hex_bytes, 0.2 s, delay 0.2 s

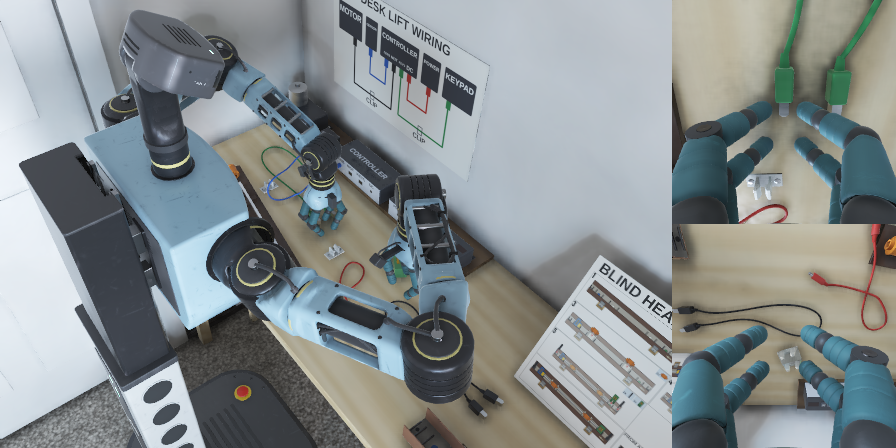R 132 948 763, 0 100 0, -61 0 80, 27, tips 19 -22 131, 19 22 131, -19 22 131, -19 -22 131. L -33 1125 1082, 0 100 0, 82 0 57, 20, tips 19 18 131, 19 -18 131, -19 -18 131, -19 18 131. Base. Camera 1142, 0 72 69, 100 0 0

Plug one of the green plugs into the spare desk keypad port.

800800800800800800C018008008008008008008008008008008008008068007FF8068067FFE7A8007C27F88008477FA80083F7FC8007BD7FF800800800
